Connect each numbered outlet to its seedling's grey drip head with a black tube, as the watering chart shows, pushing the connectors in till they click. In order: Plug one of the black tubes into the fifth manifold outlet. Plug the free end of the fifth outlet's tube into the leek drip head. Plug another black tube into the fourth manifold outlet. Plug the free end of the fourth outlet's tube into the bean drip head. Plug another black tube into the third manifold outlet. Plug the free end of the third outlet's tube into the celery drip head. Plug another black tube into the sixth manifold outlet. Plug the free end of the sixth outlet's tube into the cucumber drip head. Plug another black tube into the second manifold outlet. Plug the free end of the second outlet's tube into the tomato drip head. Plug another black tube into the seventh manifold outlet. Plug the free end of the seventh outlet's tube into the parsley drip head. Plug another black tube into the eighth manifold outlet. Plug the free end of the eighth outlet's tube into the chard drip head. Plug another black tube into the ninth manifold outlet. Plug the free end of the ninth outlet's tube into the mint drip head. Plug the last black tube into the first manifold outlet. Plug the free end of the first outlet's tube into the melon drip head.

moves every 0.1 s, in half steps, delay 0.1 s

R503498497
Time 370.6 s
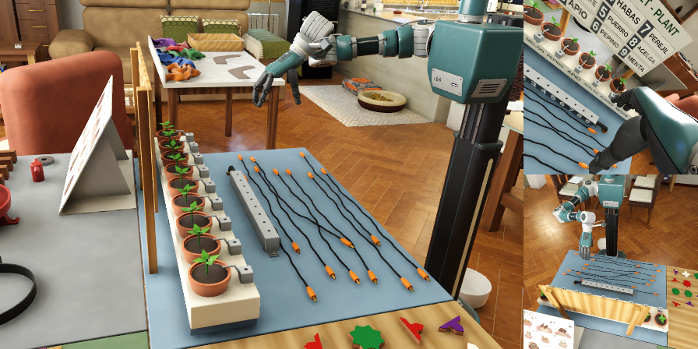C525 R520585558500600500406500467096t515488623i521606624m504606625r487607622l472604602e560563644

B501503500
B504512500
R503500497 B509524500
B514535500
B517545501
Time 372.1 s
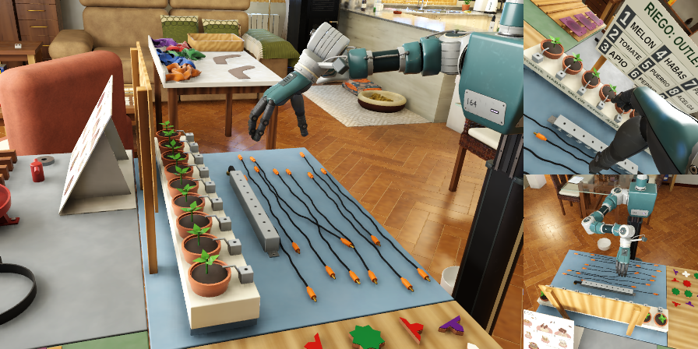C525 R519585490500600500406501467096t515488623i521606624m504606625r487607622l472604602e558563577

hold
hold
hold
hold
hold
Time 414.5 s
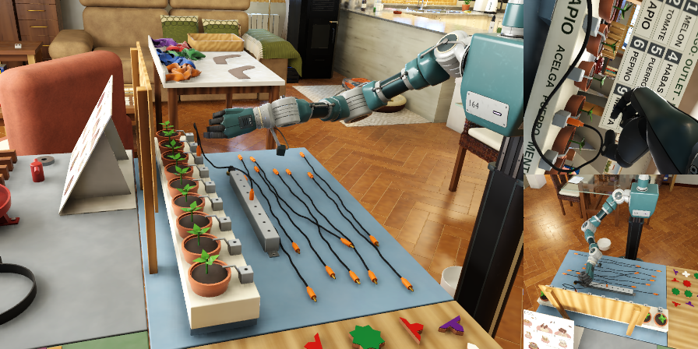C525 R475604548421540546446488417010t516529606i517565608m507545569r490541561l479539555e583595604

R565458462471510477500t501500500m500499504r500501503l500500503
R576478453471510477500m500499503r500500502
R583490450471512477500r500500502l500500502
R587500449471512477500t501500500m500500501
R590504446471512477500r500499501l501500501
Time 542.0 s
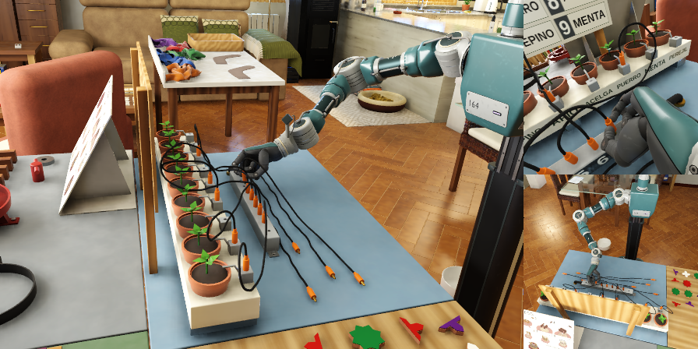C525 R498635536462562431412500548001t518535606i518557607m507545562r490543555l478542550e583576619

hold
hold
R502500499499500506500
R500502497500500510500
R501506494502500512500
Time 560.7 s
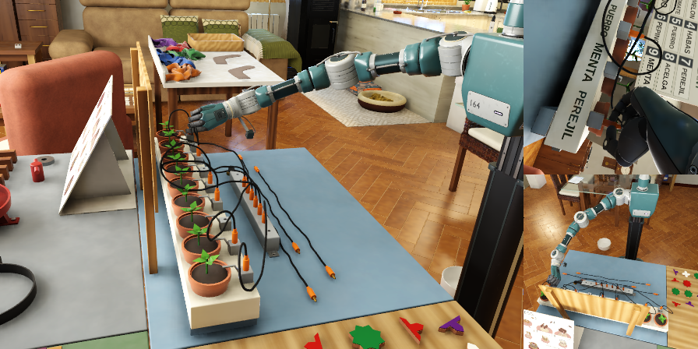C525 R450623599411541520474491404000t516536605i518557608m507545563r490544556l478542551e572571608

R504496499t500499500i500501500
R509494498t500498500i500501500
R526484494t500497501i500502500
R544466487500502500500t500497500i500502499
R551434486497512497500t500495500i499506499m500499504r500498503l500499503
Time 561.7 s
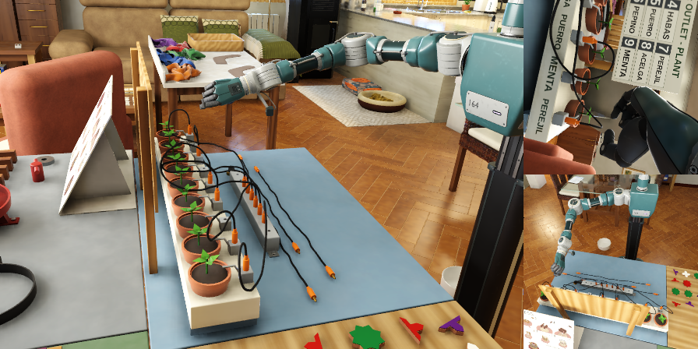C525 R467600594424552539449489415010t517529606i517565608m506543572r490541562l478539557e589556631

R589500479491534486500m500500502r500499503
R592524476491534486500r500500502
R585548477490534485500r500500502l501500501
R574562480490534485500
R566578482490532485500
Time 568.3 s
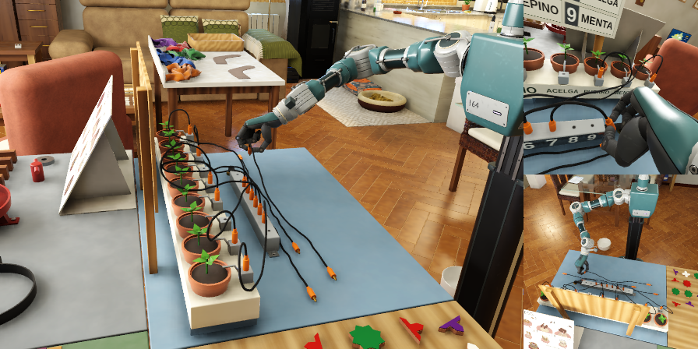C525 R500626560475589462405485528001t517535606i518558608m506545563r490543556l478542551e592569630

R486502457465512505500
R487506459465514505500
R489512462464514504500
R490520466465514505500
R494530477470512504500
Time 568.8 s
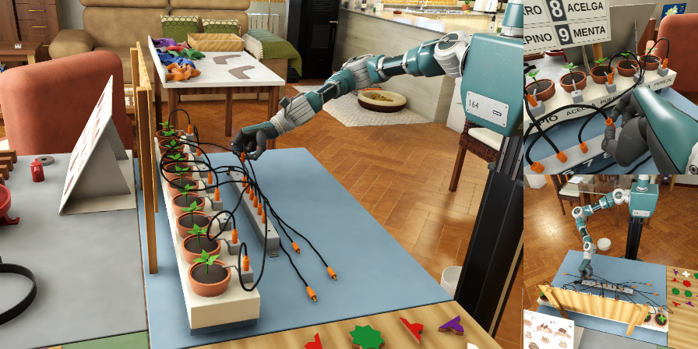C525 R496628548466572439410494543001t517535606i518558608m506545563r490543556l478542551e591580625

R498540488477508503500
R502534496487504503500
R504516499494502502500
hold
R502498499
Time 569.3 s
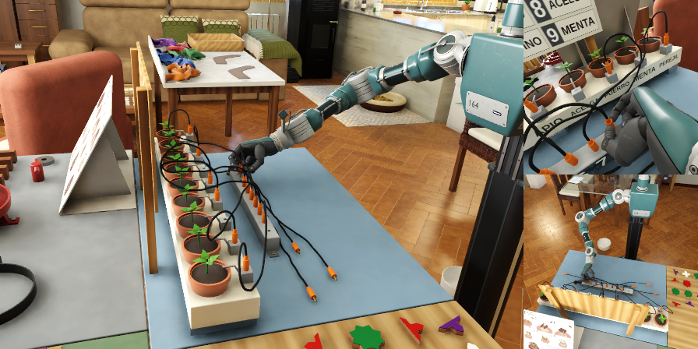C525 R495635546461561431412499548001t517535606i518558608m506545563r490543556l478542551e593587623

hold
R502500499500504500500
R503500497498508501500
R505502496500512503500
R505506496500516503500
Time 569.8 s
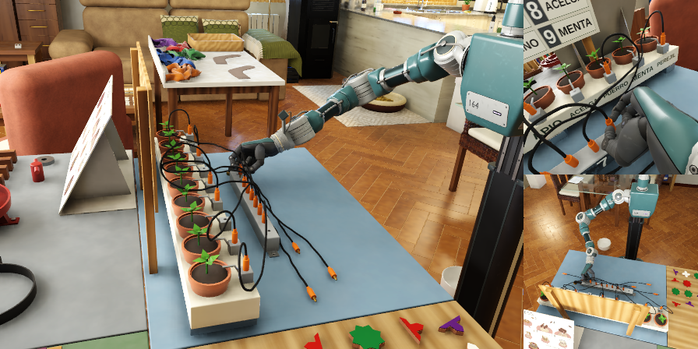C525 R495635545457560433415499553001t517535606i518558608m506545563r490543556l478542551e594589622

R503508497498514504500
R504510499500508503500
R503510500500504500500
R502508499
R502506499
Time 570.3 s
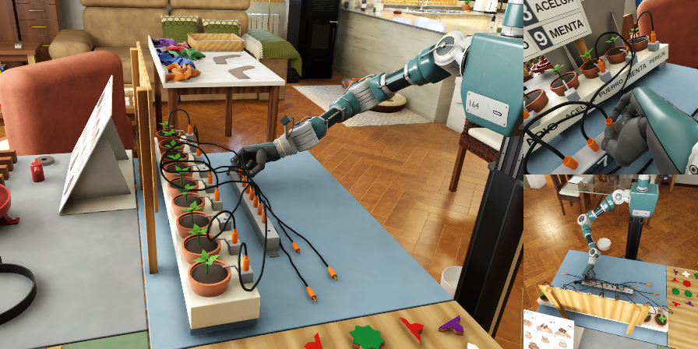C525 R495637545452559435419498559001t518535606i518558608m506545563r490543556l478542551e595593619

Rt501510494i502490494
Rt501512493i502489493
Rt502514492i503487492
Rt501516491i503485491
Rt502518489i504484489
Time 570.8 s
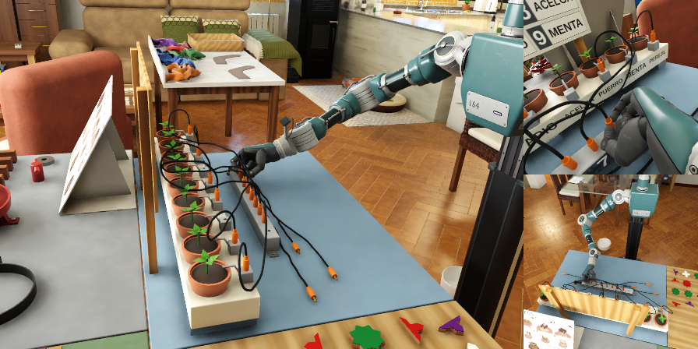C525 R495638545452559436419498559001t518535606i518557608m506545563r490543556l478542551e595593619

Rt502519488i504483489
hold
R503504497
R503508497
R505512496e499500498
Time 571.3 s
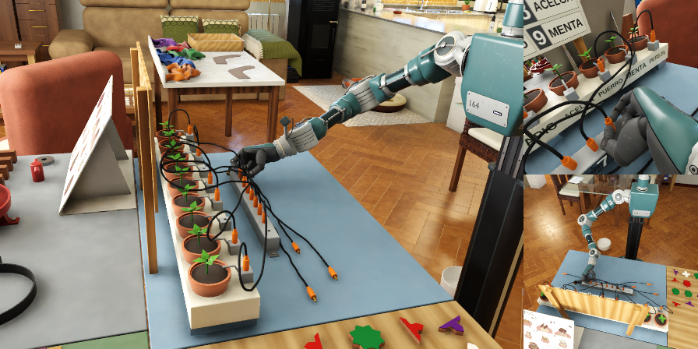C525 R494638545451559436419498559001t519535606i518557607m506545563r490543556l478542551e595594619

R506516495500500500500
R506516495500502500500
R509518495500506500500
R509520495502512499500
R509522492500516497500
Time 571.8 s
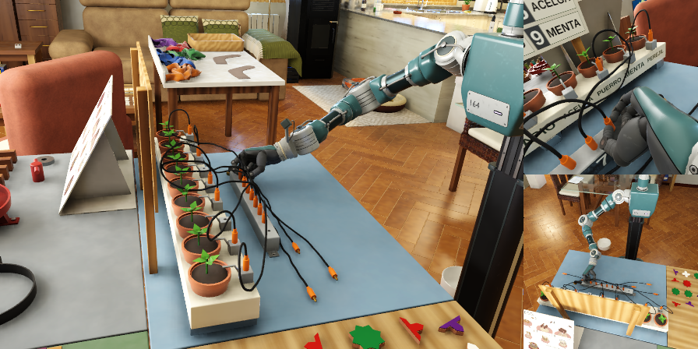C525 R495639545448559438422497563001t520535606i519557607m506545563r490543555l478542551e595596617

R509524492499518498500
R506522492499520498500
R508522491500520497500
R508520491500516497500
R508516491499512498500t498519488
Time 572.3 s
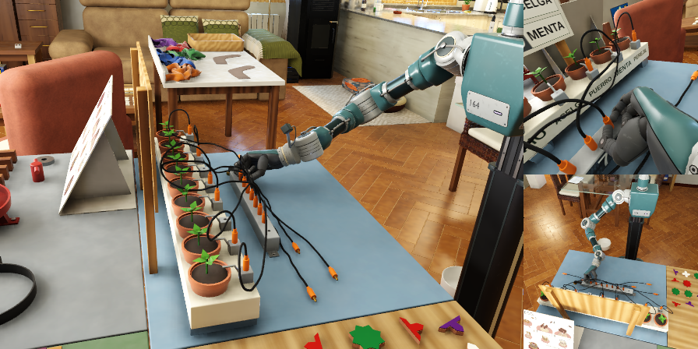C525 R495641546438559448434497575001t521535606i518557607m506545563r490543556l478542551e596602612

hold
hold
hold
R505506496t499514492i503486492
R502498499500500500500t499505498i501495498
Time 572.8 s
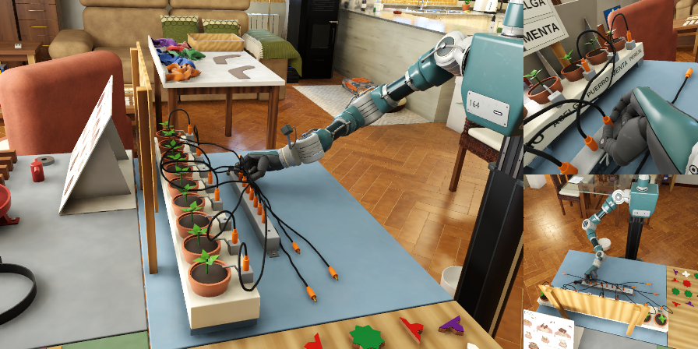C525 R495641546437559449436498577001t521535606i518558607m506545563r490543556l478542551e596602611

R502496499t500499500i500501500
R506494501t500499500e498492507
R519484510t501497500i500502500e506482523
R533468525t500497500i499503500e514472543
R537440529503492500500t499495501i499505500m500499504r500499502l500499502e513452557
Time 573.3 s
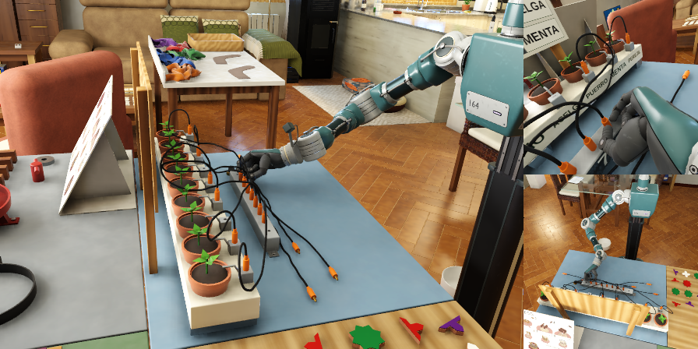C525 R498638548437559450436498577004t521533606i518560607m506545563r490543556l478542551e597599616

R532412523506484498500t497497500m500500506r500498506l501497503e505432563
R523396515507480496500t497498500m500500506r500499504l501498505e500420560
R519394505507478496500i500501500m500500506r500497504e498418551
R524400485510474497500i500501500m500499505r500498504l500500502
R533412462512470495500l500500502
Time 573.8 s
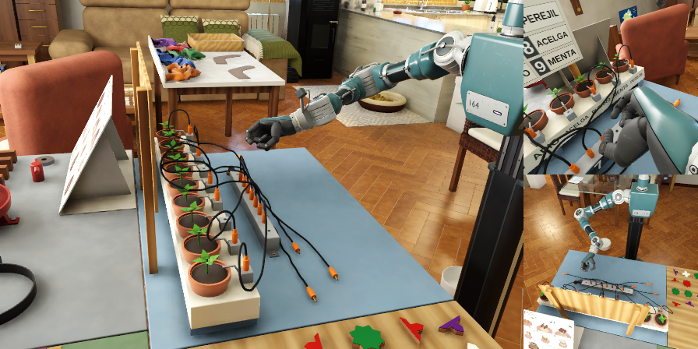C525 R505613551448564443424494564009t518530606i518564608m506544572r490540562l479539556e598580630

R539440434509470495500m500500502
R542468413509472495500r500500502l500500502
R542492400509476495500m500500501e468528464
R541502399507478496500m500500501r500501501l501500502e466532456
R541506399507478496500r500501501e465536448
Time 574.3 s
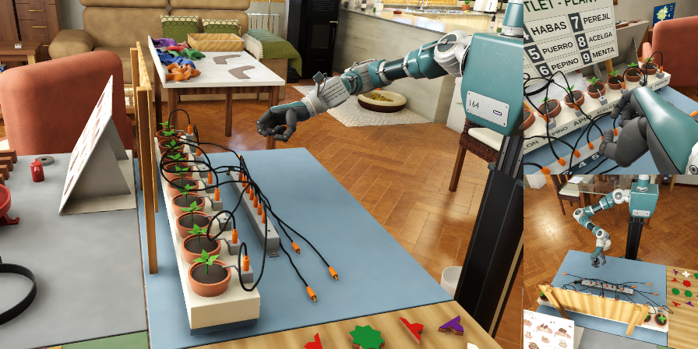C525 R517605529465570438410493543009t518530606i518565608m506543574r490539565l478539559e590582623

R541506399509478498500e465534446
R541508399509478498500e464532441
R539510400507478496500e466528437
R541518402507478496500e471528436
R539524403507478496500e475528435
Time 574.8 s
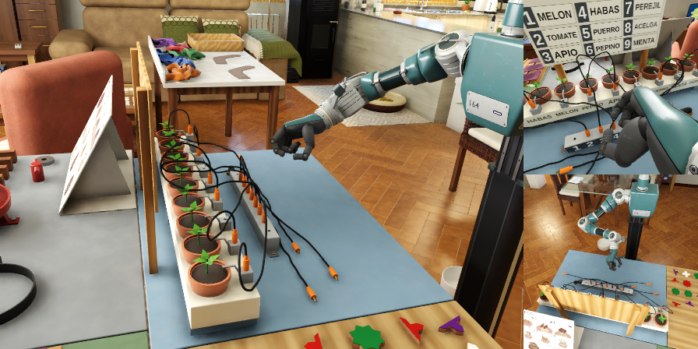C525 R528608502480576438403493524009t518530606i518565608m506543574r490540566l479539560e581591606

R539532406507478496500e479528434
R537538407507478496500e482524434
R537546410507478496500e486524436
R537550410507478496500e491522435
R536550411506478498500e492520434
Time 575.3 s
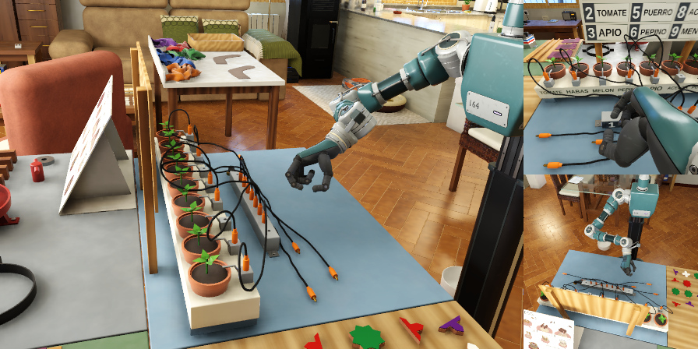C525 R538620478495581441400496503009t518530606i518565608m506543574r490540566l479539560e577598587

R537552413506478498500e494518433
R537554413507478496500e497516433
R535556417507478496500e500512430
R531562428509480498500e503512441
R524566444507482499500e505512452
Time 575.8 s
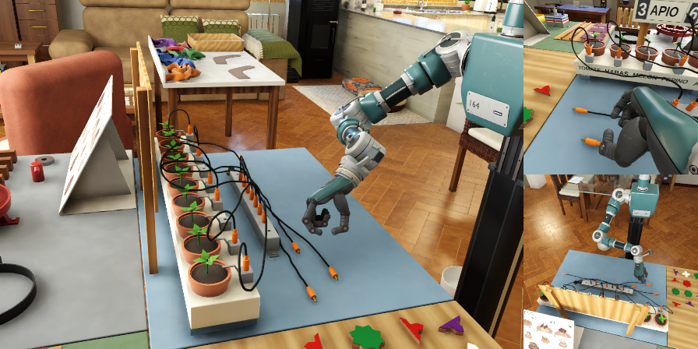C525 R548635456508585447402499482009t518530606i518565608m506543574r490540566l479539560e576602569

R513560469504488499500
R505548491502492499500
R503526500
hold
R502500499
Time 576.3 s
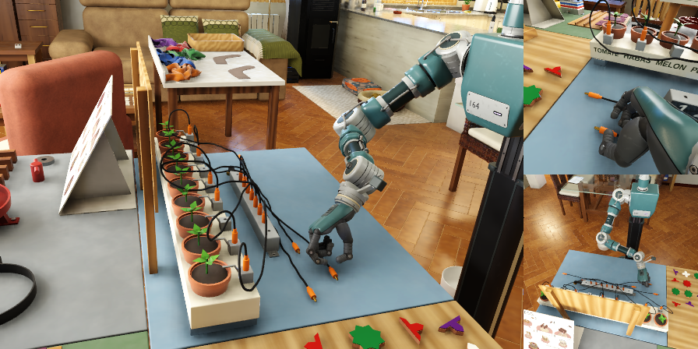C525 R549645452513585450403500476009t518530606i518565608m506543574r490540566l479539560e578604566

hold
R502502499
R504510499
R504520499
R504526499
R503526500500502500500
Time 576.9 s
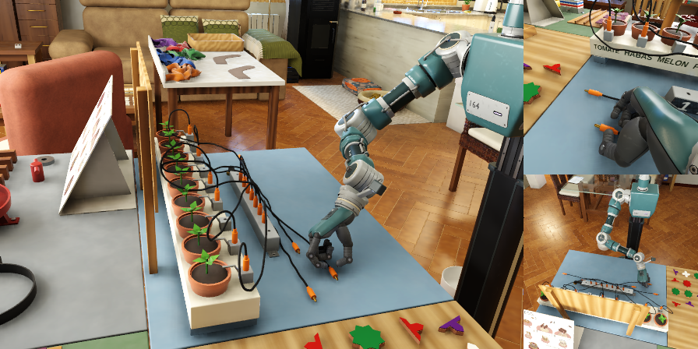C525 R549649452513586450403500476009t518530606i518565608m506543574r490540566l479539560e579606566

R503520500
R503516500
R502508499
hold
hold
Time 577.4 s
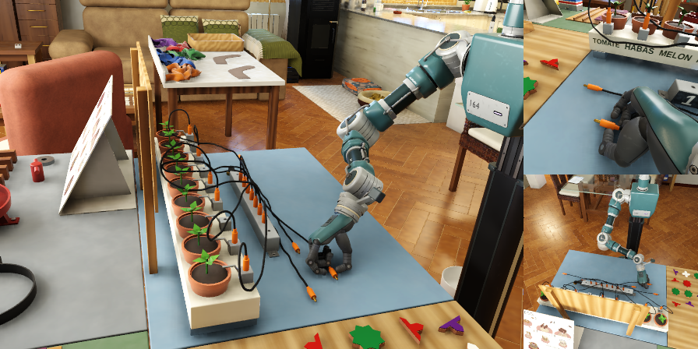C525 R550652452512585449403500476009t518530606i518565607m506543574r490540566l479539560e581607565

Rt499499501
hold
Ri500500501
hold
Rt499505501i500496501
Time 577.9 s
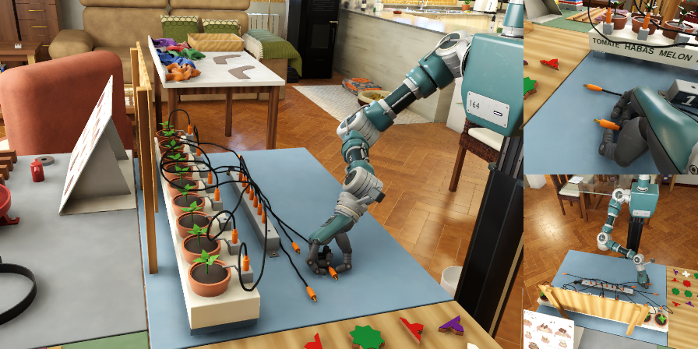C525 R549652452512585449403500477009t518529606i518564608m506543574r490540566l479539560e581607565

Rt499505500i500495500
R503506500
Ri501495500
Ri500495500
Rt499502500i500495500
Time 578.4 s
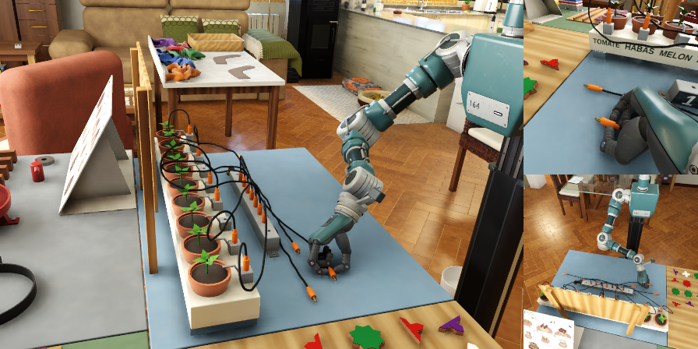C525 R549652452512585449403500476002t518534606i518558608m506543574r490540566l479539560e581607565

Rt500501499i501497499
Rt501510495i502490495m500500498r500500498l500500498
Rt502517490i504484489m500500497r500500497
Rt502519489i504482488m500500497l501500497
R503490503504500502500t502519489m500500497r500500497
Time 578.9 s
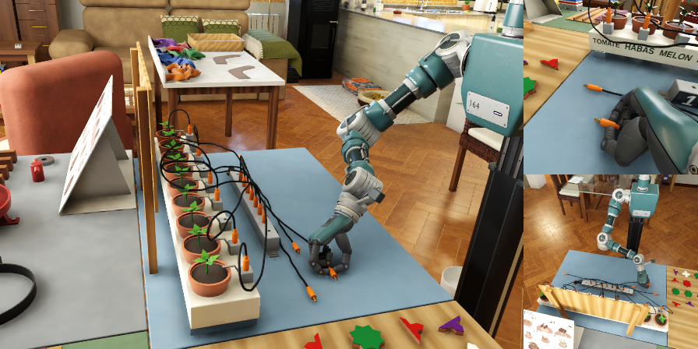C525 R549652452512585449403500476000t518535605i519556607m506543571r490540563l479539557e581607565

R498460507507498505500m500500497r500500497l501501497e479478507
R493428516509494511500t502518490i504484489m500500497r500500497e467462514
R487412534514492514500t501514492i503486491m500500497r500500497l500500498e461450525
R481406547520490518500i503487492m500500497r500500497l500500498e459442532
R478402552521488519500m500500497l500500498e457438533
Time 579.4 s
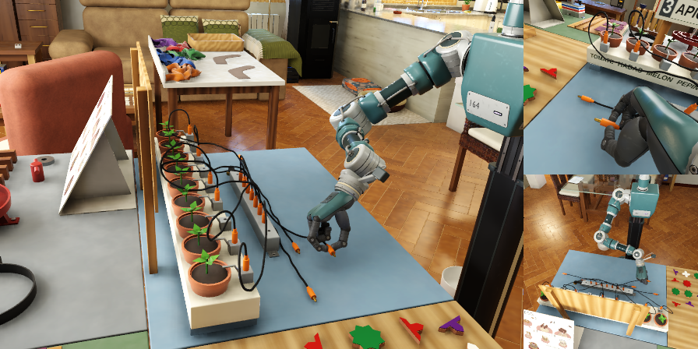C525 R546635459505591459405493471000t518535606i519556608m506543567r490540559l479540554e573597570

R476402553524488519500t502516491i503485490m500500497r500501498l500501498e461436532
R479402553524488519500t502518489i504483488e466434531
R479400553521488519500t502519489m500501498l500501499e469430531
R479402553521488519500i504482488r499501499l500501499e474432534
R478402555524490519500m500501499e477430532
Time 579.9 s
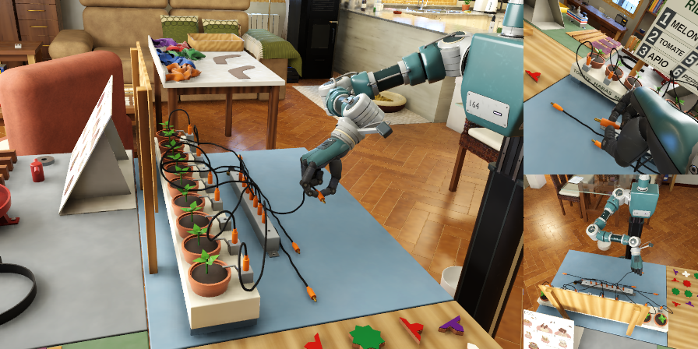C525 R539609475491597477411482459000t518536606i519556608m506544563r490541557l479541552e564580579

R479404553524490519500t502517489i504483488r499501499l500501499
R478406552522488521500r500501499
R476406553522488521500r500502499
R467412558522488521500t502513493i503487492m500501499
R459422560525488521500t501508496i502491495r500501499e502442543
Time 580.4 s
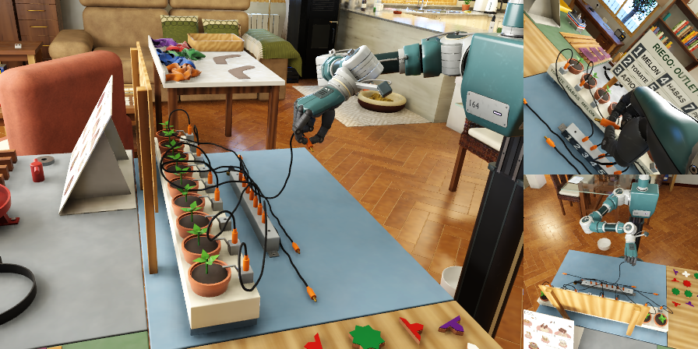C525 R531585491474596496420476445000t518536606i519556608m506545563r490543556l478542551e561563588

R444434561526488522500e506446542
R433448563526488522500e511462545
R424468562525488524500t501509495i502491494e515474547
R415484560523488522500t501511494i502489493m500500501
R411494558523488522500t501513492i501487491
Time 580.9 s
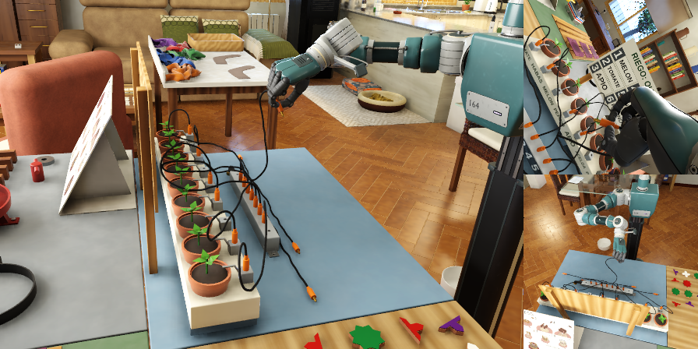C525 R510573508454588513432475431001t518535606i522556608m506546562r490543555l478542550e564553599

R408502555522488521500t502516491i500485490
R408506555522488521500t503518489i500484489
R408508555521490522500t504519487i502482487
R412516554522488523500t504519488
R415532552525488524500
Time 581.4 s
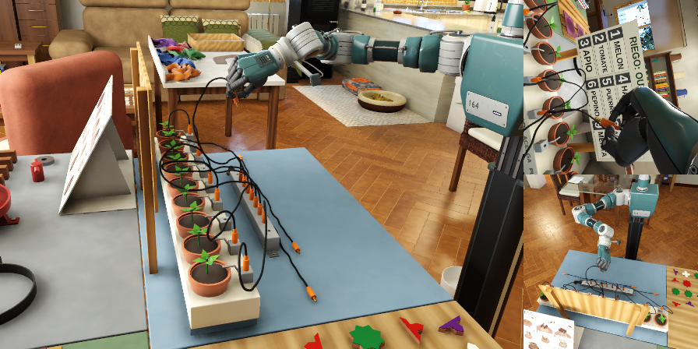C525 R484574523436573523445478419000t518536606i519556608m506546563r490543555l478542550e566554604

R423550545525486524500e505516506
R438574535526486525500e505526503
R459594526526486525500
R480610511523486522500
R496614501519488520500
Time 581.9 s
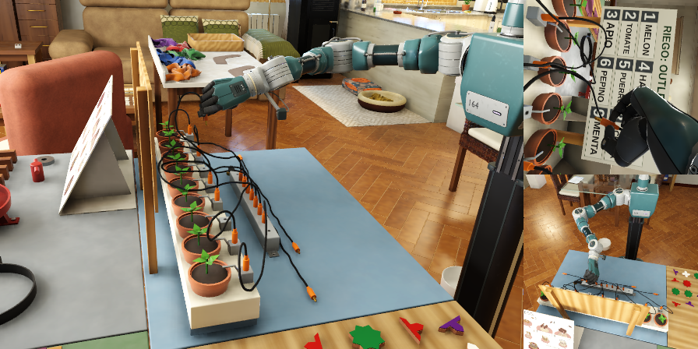C525 R468595532420552529459488409000t518536606i519556608m506546563r490543555l478542550e568563605

R503610497518490519500
R504598499517492517500t502517490i503484489
R504576499513494513500t502513493i503487492m500500499
R504548499509496508500t501508496i502491495
R503518497i501492495
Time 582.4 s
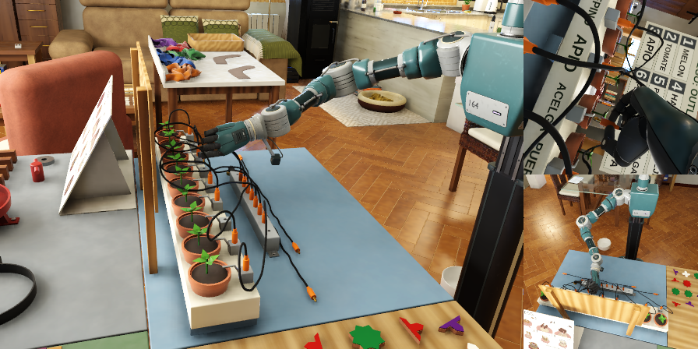C525 R468617532412537529467495406000t518536606i519556608m506546562r490543555l478542550e571578602

R503504497501498502500
hold
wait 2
R503496500
R503498500503500500500
R502502499507500499500
